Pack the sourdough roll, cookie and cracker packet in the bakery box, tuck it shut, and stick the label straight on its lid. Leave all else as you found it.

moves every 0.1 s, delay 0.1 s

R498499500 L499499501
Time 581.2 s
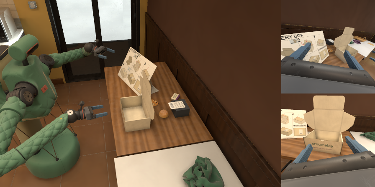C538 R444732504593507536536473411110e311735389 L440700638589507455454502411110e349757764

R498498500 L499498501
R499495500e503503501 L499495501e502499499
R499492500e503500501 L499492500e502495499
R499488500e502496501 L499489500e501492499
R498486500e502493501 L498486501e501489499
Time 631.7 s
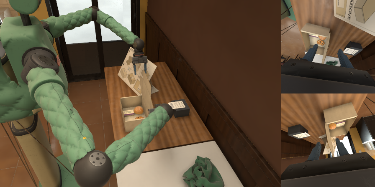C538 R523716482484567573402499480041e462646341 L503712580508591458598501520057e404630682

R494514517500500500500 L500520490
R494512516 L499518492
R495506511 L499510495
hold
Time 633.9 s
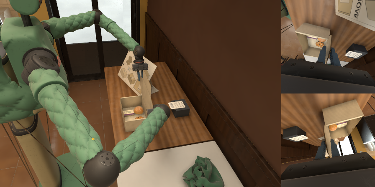C538 R521724490484567573402499480002e466653345 L503723575507591459598501520003e409635679

L498499500500499499500
R496499501500503499500 L496499500500496499500
R494499502500508499500 L494499500500492499500
R492499502500513500500 L492498500500487499500
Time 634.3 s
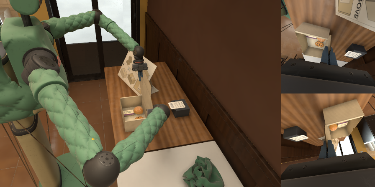C538 R521724490486567573402499482002e466652345 L503723575509591459597501523002e408635680

R490499502500517500500 L490498499500483499500
R489499502500519500500 L490498497499481499500e496498502
R489499501499519500500 L490498496499481500500e500496500
R490499502499519500500 L490498495500481500500e502499499
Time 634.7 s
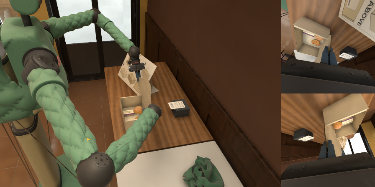C538 R518723490504567574400500505002e462648341 L500723575520591462589499545002e404633682

R490501503499519500500e496510498 L491500494500481500500
R490499503499519500500e496513500 L492498494500481500500
R489499504500519500500e498516503 L492499493500481500500
R490500505500518500500e500520505 L492500493500481500500
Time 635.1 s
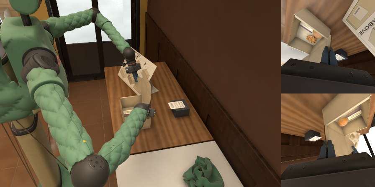C538 R514723491525567570406500533002e458649339 L496722572529591469573500568002e404633682

R490500505500518501500 L493499492500481500500
R491500506500519501500 L494499492500482500500
R491500506499519500500 L494499491500481500500
R492499507500518500500 L495499491500481500500
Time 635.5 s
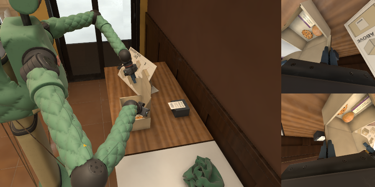C538 R510723493543567561419500558002e457657340 L493722569537591479551500586002e405637681

R492499507500519500500 L496499491500482500500
R493500508500519500500 L496499491500482500500
R493500508500518500500 L496499490500482500500
R493500508500518500500 L497500490500481500500
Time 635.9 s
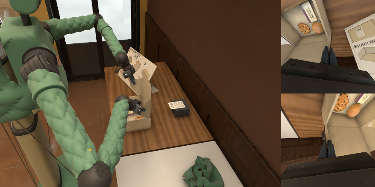C538 R507723496560567544441500581002e460674349 L492722565541591492521500598003e411645677

R494499509500518500500e512537530 L498499490500482500500e519512486
R495499509500518500500 L499499490500482500500e520511485
R496499510500519500500 L500499490500482500500e520512484
R496500510500519500500 L500499490500481500500e520513483
